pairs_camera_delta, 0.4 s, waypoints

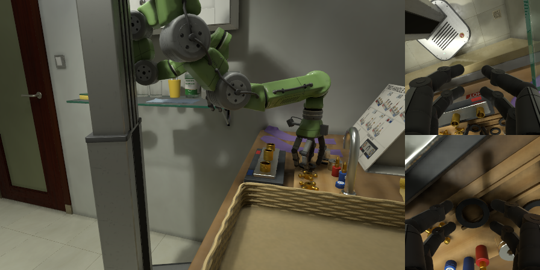R 355 91 849, 1 97 25, 80 -16 58, 53, tips 18 -35 147, 18 34 147, -18 34 147, -18 -34 147. L 69 -111 1012, 1 97 26, 64 -21 74, 24, tips 18 20 147, 18 -20 147, -18 -20 147, -18 20 147. Base. Camera 345, -1 -97 -26

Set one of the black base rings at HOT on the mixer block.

R: position x=+0 y=+0 z=+0 rotation rx=+0.0 ry=+0.0 rz=-0.1 grip=-23 thumb thumb_x=+0 thumb_y=+12 thumb_z=+0 index index_x=+0 index_y=-10 index_z=+0 middle middle_x=+0 middle_y=-10 middle_z=+0 ring ring_x=+0 ring_y=+10 ring_z=+0 | L: position x=+0 y=+0 z=+0 grip=+1 thumb thumb_x=+0 thumb_y=+0 thumb_z=+1 index index_x=+0 index_y=+0 index_z=+0 middle middle_x=+0 middle_y=+0 middle_z=+0 ring ring_x=+0 ring_y=+0 ring_z=+0 | base forward=+0 left=+0 turn_left=+0.0
